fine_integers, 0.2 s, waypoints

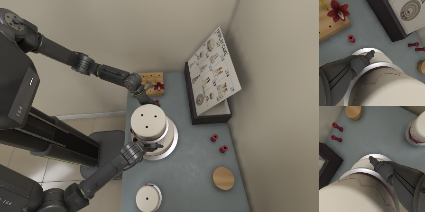R 526 -82 204, 25 87 -41, 18 -46 -87, 0, tips 54 80 67, 19 67 88, 4 71 93, -11 66 89, -26 58 77. L 527 39 205, 24 -88 -42, -19 -46 87, 0, tips 54 -80 67, 20 -68 88, 4 -71 93, -11 -66 89, -27 -58 76. Base. Camera 596 -308 953, -3 46 -89, 100 -6 -7
52621,-8182,20419,-20178,-214,-3717,0,5436,8027,6712,1898,6744,8769,399,7085,9326,-1110,6607,8921,-2635,5753,7667,52734,3941,20466,20193,-411,3641,0,5423,-8043,6685,1972,-6769,8796,419,-7090,9315,-1124,-6593,8887,-2675,-5765,7621,0,0,0

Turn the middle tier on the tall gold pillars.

51360,-8313,20535,-20346,1695,-4862,0,5443,8021,6714,1998,6341,8669,397,7072,9321,-1107,6594,8916,-2569,5432,7599,53763,3629,20577,20021,-2274,2414,0,5410,-7986,6690,1877,-6360,8697,422,-7077,9311,-1105,-6654,8889,-2625,-5466,7510,-12,18,1
